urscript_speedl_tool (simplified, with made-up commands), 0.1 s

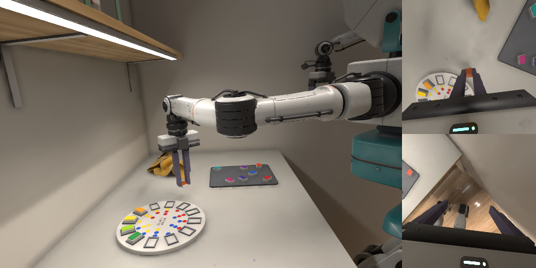R 536 168 1104, 0 100 0, 85 0 52, 128. L -86 326 772, 1 100 0, 90 -1 44, 19. Camera 1165, -2 21 98, 100 8 0

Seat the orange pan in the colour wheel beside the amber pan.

right: speedl(in_tool([0.000, 0.000, 0.000, 0.00, 0.00, 0.00]), a=5)
right: rq_move(0)
left: speedl(in_tool([-0.056, -0.211, 0.001, 0.00, -0.03, 0.06]), a=5)
left: rq_move(228)
